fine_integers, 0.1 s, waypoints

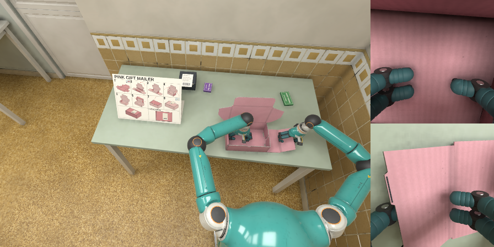R 553 -222 23, 1 21 -98, 3 98 21, 39, tips 0 -29 129, 12 28 131, -12 28 131. L 566 50 2, -1 -1 -100, 1 100 -1, 41, tips 0 30 129, 12 -29 131, -12 -29 131. Base. Camera -15 318 1174, 51 5 -86, 4 -100 -3
55278,-22209,2316,418,31178,3254,3921,0,-2874,12905,1151,2752,13061,-1151,2761,13059,56618,5048,233,-140,-31339,202,4139,0,2973,12933,1152,-2882,13063,-1151,-2869,13062,0,0,0

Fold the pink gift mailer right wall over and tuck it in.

55379,-21517,5476,425,30745,6231,3909,0,-2795,12963,1151,2778,13071,-1152,2788,13069,56525,5169,-1137,-154,-31144,-78,4709,0,2972,13032,1152,-3185,13263,-1151,-3571,13562,70,-1,4
